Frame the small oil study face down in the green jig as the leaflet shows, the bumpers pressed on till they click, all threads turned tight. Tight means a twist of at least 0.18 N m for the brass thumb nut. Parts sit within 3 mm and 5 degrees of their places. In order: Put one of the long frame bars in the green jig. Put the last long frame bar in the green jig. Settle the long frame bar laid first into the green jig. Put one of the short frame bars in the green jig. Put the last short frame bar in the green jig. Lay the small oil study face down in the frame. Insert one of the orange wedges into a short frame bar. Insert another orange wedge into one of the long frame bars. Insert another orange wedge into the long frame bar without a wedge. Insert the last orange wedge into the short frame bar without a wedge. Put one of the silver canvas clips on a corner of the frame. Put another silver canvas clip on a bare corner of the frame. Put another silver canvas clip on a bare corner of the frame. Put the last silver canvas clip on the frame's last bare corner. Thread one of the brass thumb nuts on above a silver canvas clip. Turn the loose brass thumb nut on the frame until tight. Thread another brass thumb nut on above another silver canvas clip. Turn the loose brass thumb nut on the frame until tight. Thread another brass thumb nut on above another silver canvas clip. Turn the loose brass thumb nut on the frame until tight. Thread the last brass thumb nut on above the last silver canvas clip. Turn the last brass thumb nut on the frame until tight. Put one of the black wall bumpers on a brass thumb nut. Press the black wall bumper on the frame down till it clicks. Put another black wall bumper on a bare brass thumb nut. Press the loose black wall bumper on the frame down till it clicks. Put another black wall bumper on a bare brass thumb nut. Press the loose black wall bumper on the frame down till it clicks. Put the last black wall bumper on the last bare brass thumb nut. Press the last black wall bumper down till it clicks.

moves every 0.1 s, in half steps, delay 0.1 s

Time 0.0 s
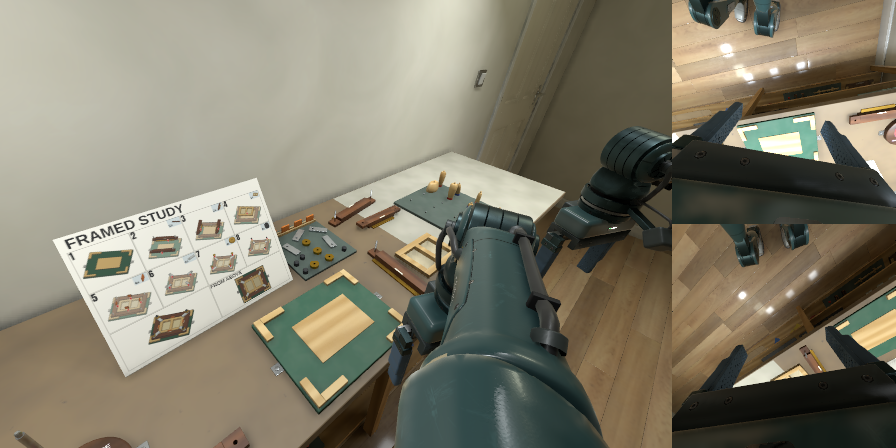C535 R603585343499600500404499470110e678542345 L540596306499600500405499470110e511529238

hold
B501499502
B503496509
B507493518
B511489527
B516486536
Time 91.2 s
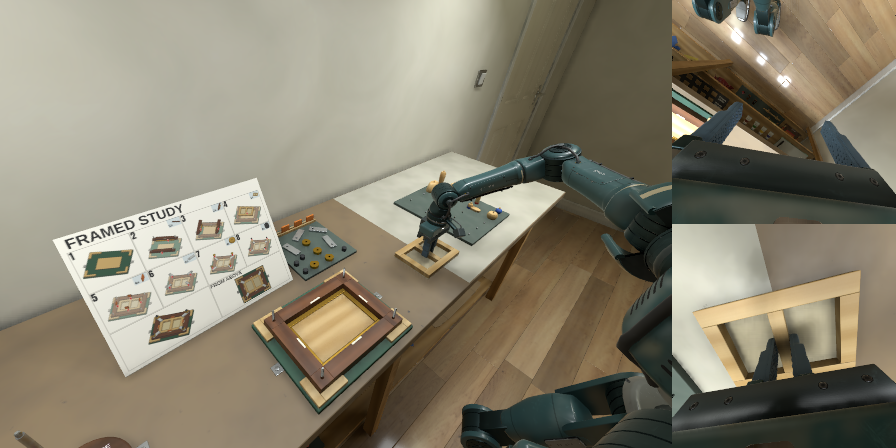C535 R585655436500600500425500434018e655570435 L540596257500600499468499405110e578528194

hold
R499486498
R495472494
R483454483
R469444469
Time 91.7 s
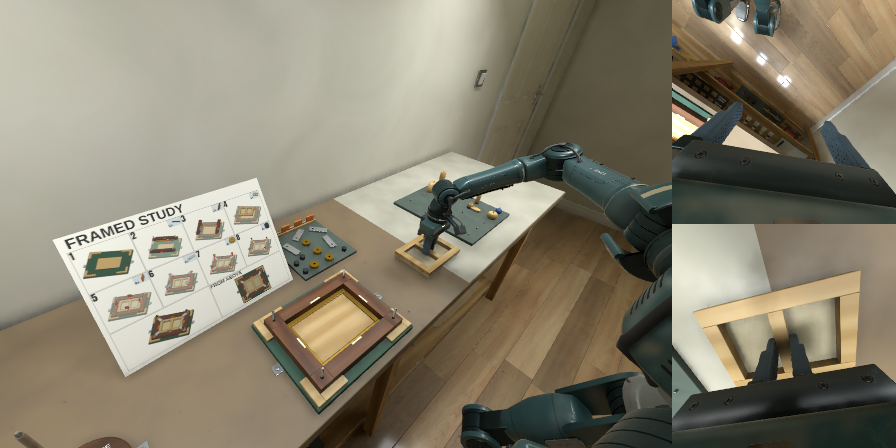C535 R584650435500600500425500434017e655570435 L540596257500600499468499405110e578528194

R447444451
R430456434e435484497 Le501500502
R417472421e413484492
R413486419e405490485
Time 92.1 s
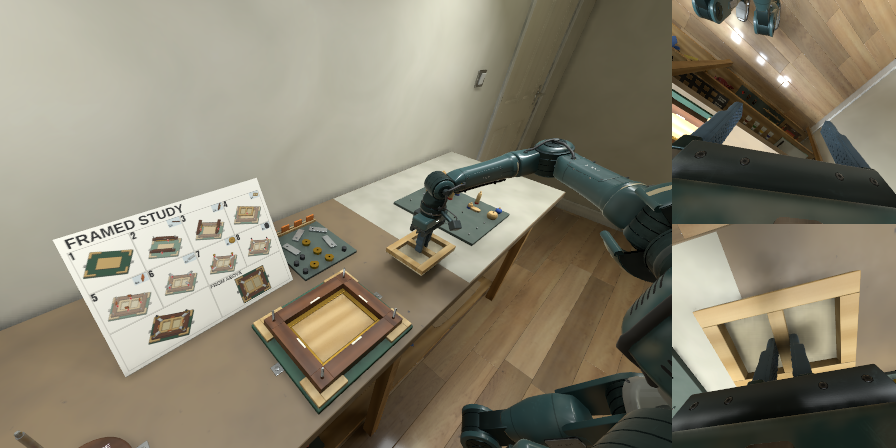C535 R573641424500600500425500434017e647568434 L540596257500600499468499405110e578528194

R410496416e397492476
R410500413
R409500414501500502500
R408500413
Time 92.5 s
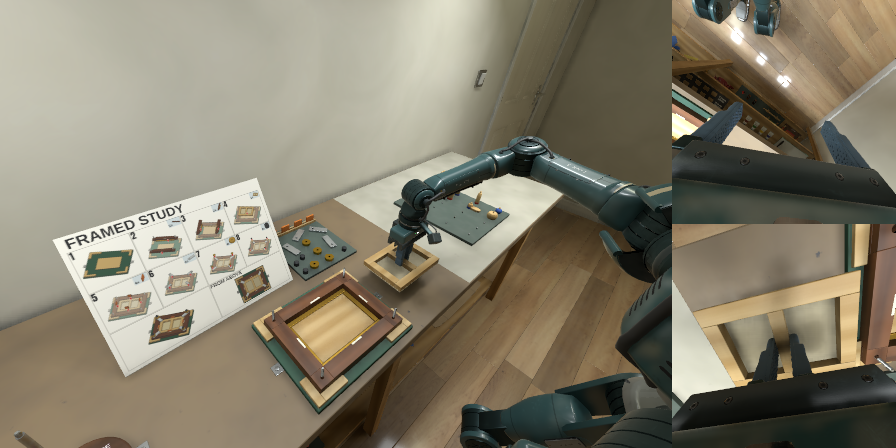C535 R552640404501600500425500434017e620566427 L540596257500600499468499405110e578528194

R409500414
R410500413
R409498414
R409498414
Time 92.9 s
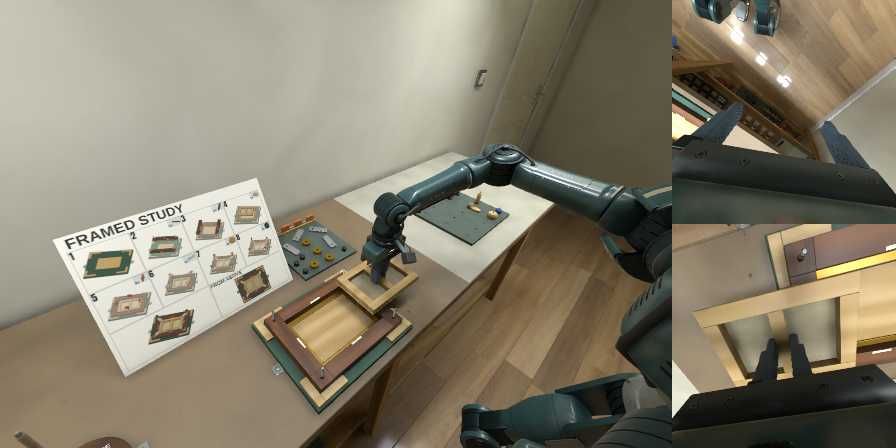C535 R535640388501600500425500434017e605567418 L540596257500600499468499405110e578528194

R413498419
R421500426501500502500
R435504440
R447506451
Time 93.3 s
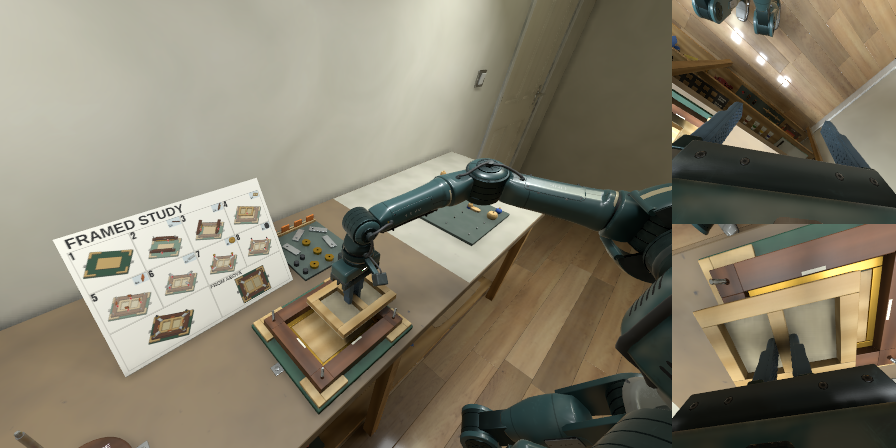C535 R516640369501600500425500434017e585571394 L540596257500600499468499405110e578528194

R461508465
R471510474
R483510486
R491510492
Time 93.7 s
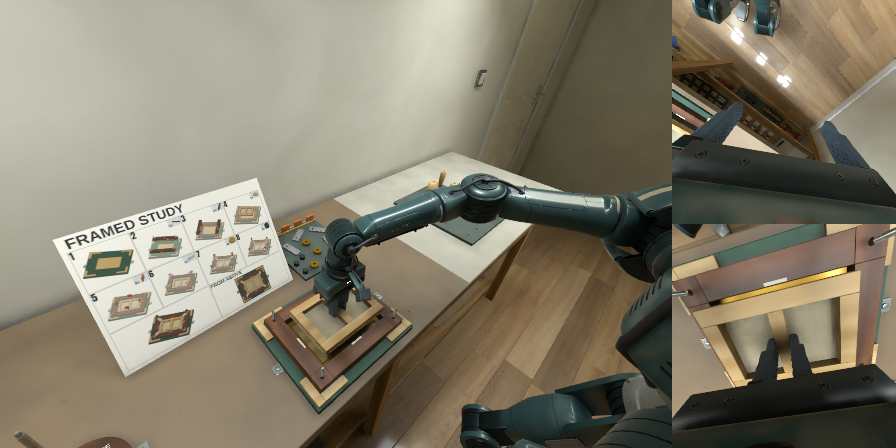C535 R510642363501600500425500434017e581574384 L540596257500600499468499405110e578528194

R496508498
R500506500
hold
hold
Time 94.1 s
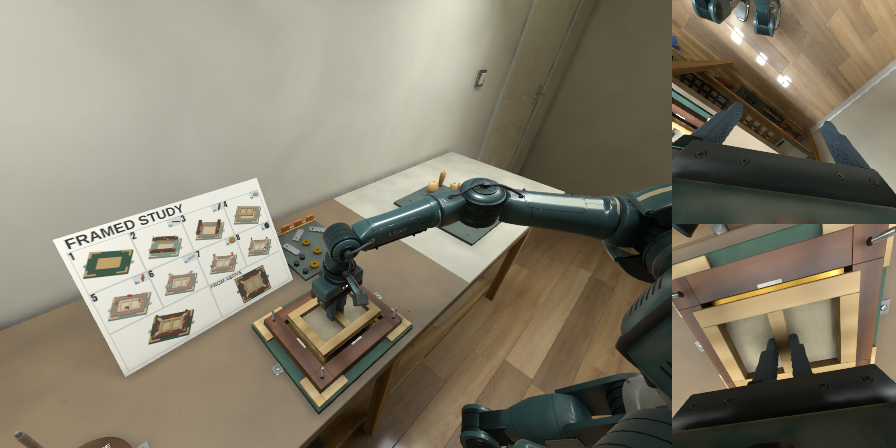C535 R510644363500600500425500434017e581575383 L540596257500600499468499405110e578528194

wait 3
R498508501
R498516501
R497524500
R497526500
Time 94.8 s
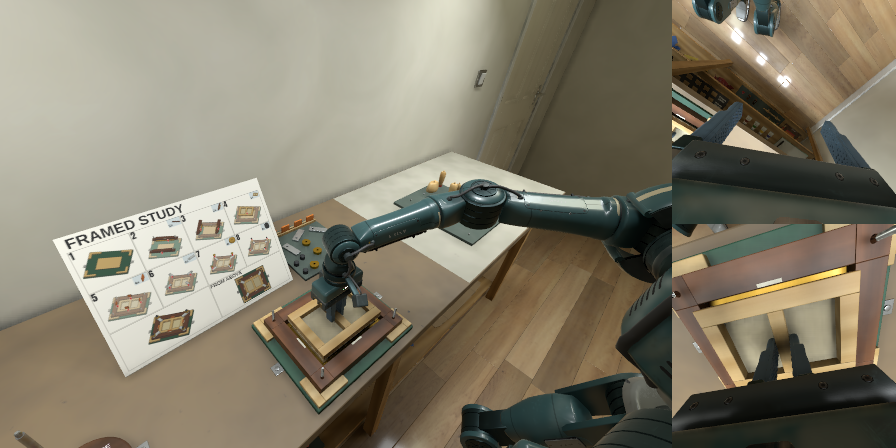C535 R510646363501600500425500434017e580577382 L540596257500600499468499405110e578528194

R499524498498498501500
R500516500
hold
hold
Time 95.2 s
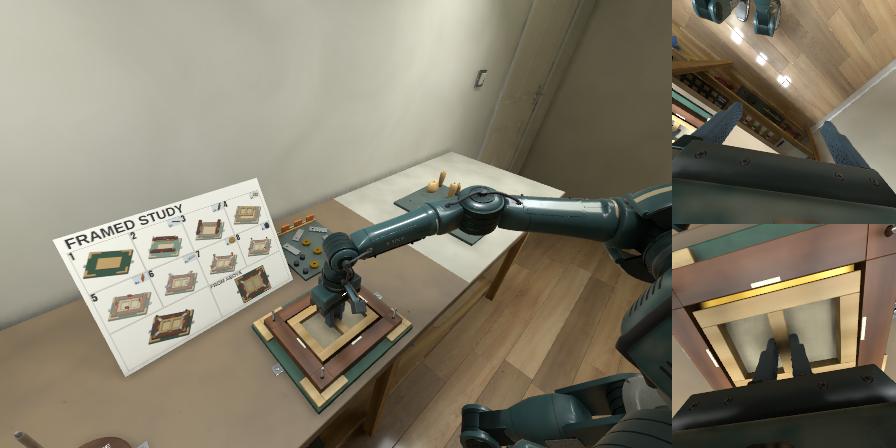C535 R509650363500600499425499434018e580579381 L540596257500600499468499405110e578528194

hold
R500502500500500500513
hold
hold
hold
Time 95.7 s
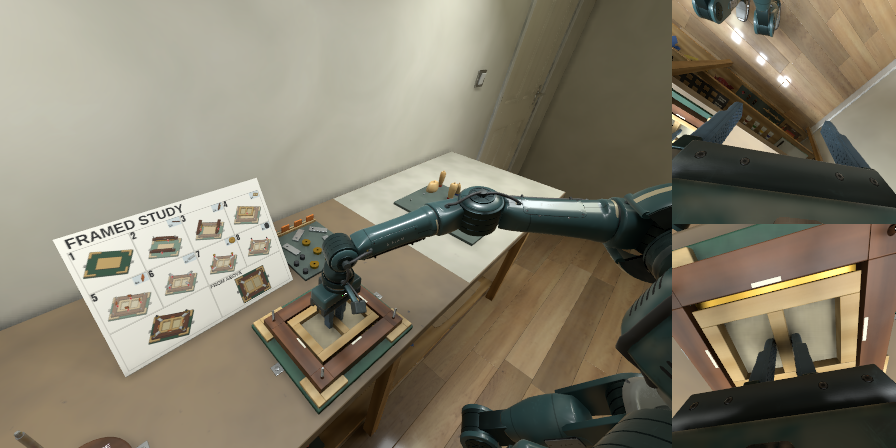C535 R509650363500600499425499434028e580579381 L540596257500600499468499405110e578528194

hold
hold
R500486500500502500500
R503472503500506500500
R509454514500518500500
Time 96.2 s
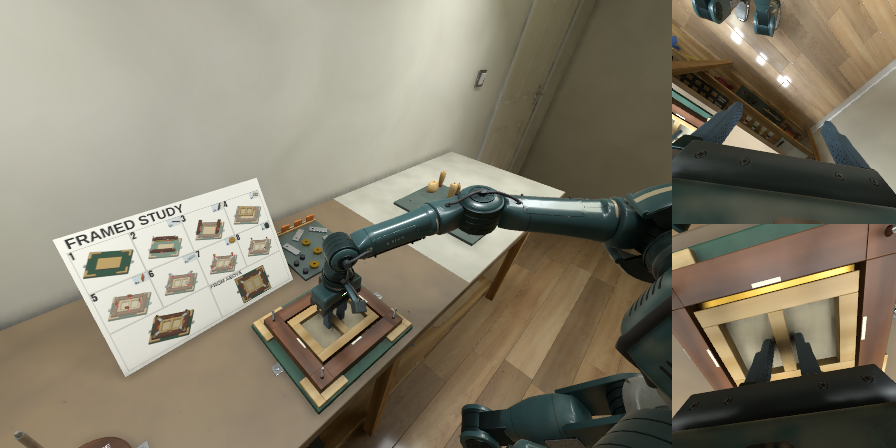C535 R509649363500600499425499434030e580578382 L540596257500600499468499405110e578528194

R519444529500534500497
R528442547500556500500
R537448560500572500500e533456571
R544462570499584498500e541464572
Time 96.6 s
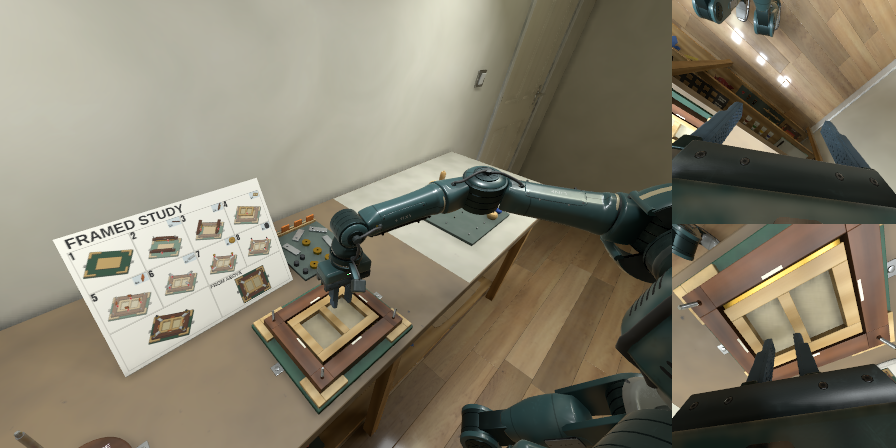C535 R514638370500600499408500460027e584572391 L540596257500600499468499405110e578528194

R546478571499586498500e541474565
R547492573502590499500
R546498571502590499497
R547500573500590500500
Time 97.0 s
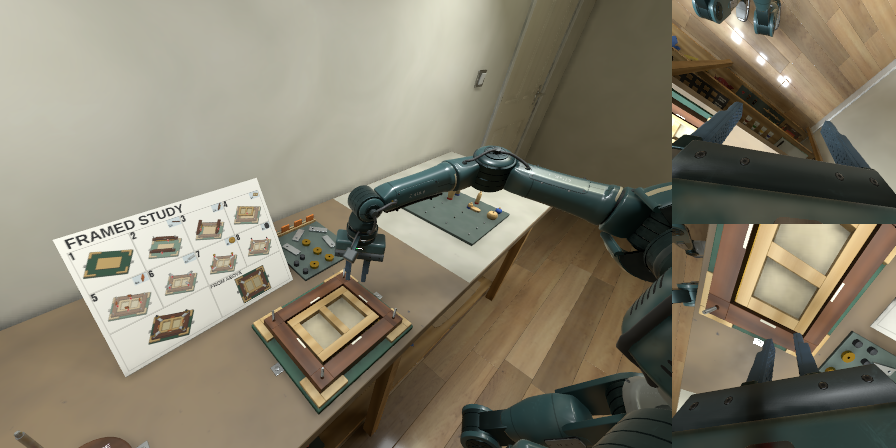C535 R524633387500600499404500529027e595565408 L540596257500600499468499405110e578528194

R544500572500588500500
R544502572502588499500
R546500571502588499500
R546492571500588500500
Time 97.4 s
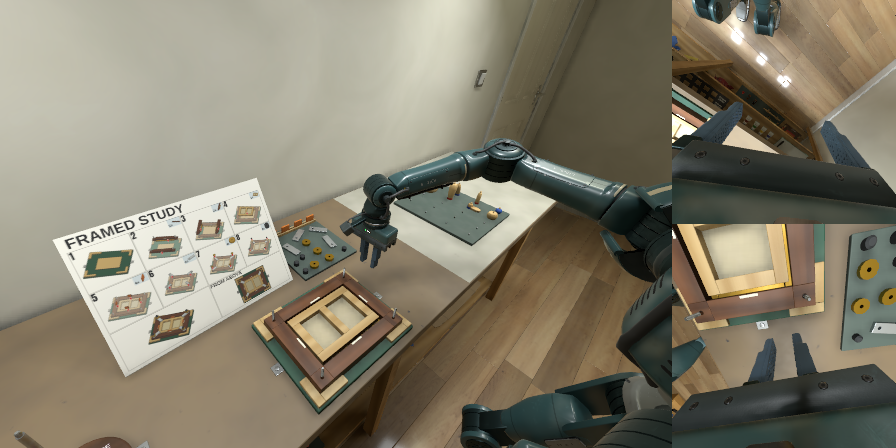C535 R533634401501600499435501576024e603564416 L540596257500600499468499405110e578528194

R544480572501588502500
R544464572503590500500e551476531
R544450572502590499500e553470526
R546438571500588500500
